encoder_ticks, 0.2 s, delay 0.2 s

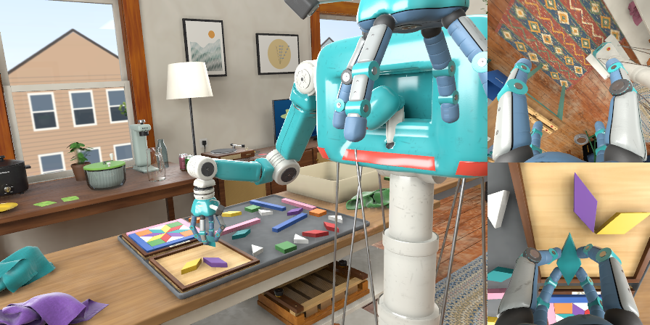R joints -4 28 9 104 29 -104 46, 277 -458 65, 0 0 -100, 67 -74 0, 31, tips 0 -22 123, 23 0 123, 0 22 123, -22 0 123. L joints 86 55 -62 75 -85 105 -52, 497 292 448, 1 1 -100, -1 -100 -1, 126, tips 0 73 123, 73 0 123, 0 -73 123, -73 0 123. Torso joints 589. Base. Camera 804 466 479, -58 -79 -18, -80 60 -7
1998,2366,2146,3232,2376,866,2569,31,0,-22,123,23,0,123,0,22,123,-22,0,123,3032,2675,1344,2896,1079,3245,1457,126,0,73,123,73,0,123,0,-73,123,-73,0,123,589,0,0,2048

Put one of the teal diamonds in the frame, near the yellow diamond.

2095,2427,2075,3090,2427,933,2355,16,0,-13,120,12,0,118,0,8,117,-9,0,118,3032,2675,1344,2897,1079,3245,1458,126,0,73,123,73,0,123,0,-73,123,-73,0,123,589,0,0,2048
